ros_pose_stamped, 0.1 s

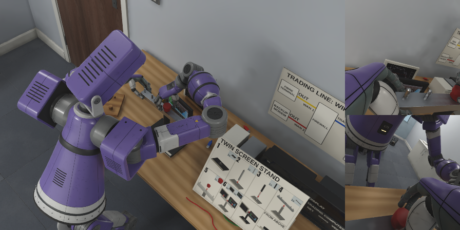R 430 -105 1021, 0 1 -100, -64 77 1, 43, tips 15 18 124, 24 76 125, 6 76 125, -10 40 66. L 465 41 983, -18 -80 -58, -98 22 0, 28, tips 15 -25 124, 21 -68 125, 4 -68 125, -12 -63 121. Base. Camera -533 -695 2320, 55 32 -77, 54 -84 3
right_pose: {position: {x: 0.4297, y: -0.1051, z: 1.0210}, orientation: {x: -0.339, y: 0.941, z: 0.004, w: 0.004}}
right_gripper: {position: 0.0432}
right_thumb: {thumb_x: 0.0148, thumb_y: 0.0178, thumb_z: 0.1243}
right_index: {index_x: 0.0241, index_y: 0.0759, index_z: 0.1251}
right_middle: {middle_x: 0.0063, middle_y: 0.0760, middle_z: 0.1248}
right_ring: {ring_x: -0.0100, ring_y: 0.0403, ring_z: 0.0658}
left_pose: {position: {x: 0.4653, y: 0.0406, z: 0.9833}, orientation: {x: 0.555, y: -0.693, z: 0.288, w: 0.359}}
left_gripper: {position: 0.0281}
left_thumb: {thumb_x: 0.0152, thumb_y: -0.0251, thumb_z: 0.1242}
left_index: {index_x: 0.0210, index_y: -0.0681, index_z: 0.1251}
left_middle: {middle_x: 0.0037, middle_y: -0.0683, middle_z: 0.1255}
left_ring: {ring_x: -0.0123, ring_y: -0.0626, ring_z: 0.1215}
base: {forward: 0.0000, left: 0.0000, turn_left: 0.000}

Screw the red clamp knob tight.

right_pose: {position: {x: 0.4309, y: -0.1046, z: 1.0208}, orientation: {x: -0.568, y: 0.823, z: -0.001, w: 0.003}}
right_gripper: {position: 0.0339}
right_thumb: {thumb_x: 0.0148, thumb_y: 0.0227, thumb_z: 0.1243}
right_index: {index_x: 0.0241, index_y: 0.0709, index_z: 0.1251}
right_middle: {middle_x: 0.0063, middle_y: 0.0720, middle_z: 0.1248}
right_ring: {ring_x: -0.0100, ring_y: 0.0402, ring_z: 0.0659}
left_pose: {position: {x: 0.4650, y: 0.0409, z: 0.9836}, orientation: {x: 0.555, y: -0.693, z: 0.288, w: 0.359}}
left_gripper: {position: 0.0134}
left_thumb: {thumb_x: 0.0162, thumb_y: -0.0340, thumb_z: 0.1222}
left_index: {index_x: 0.0208, index_y: -0.0634, index_z: 0.1240}
left_middle: {middle_x: 0.0038, middle_y: -0.0645, middle_z: 0.1244}
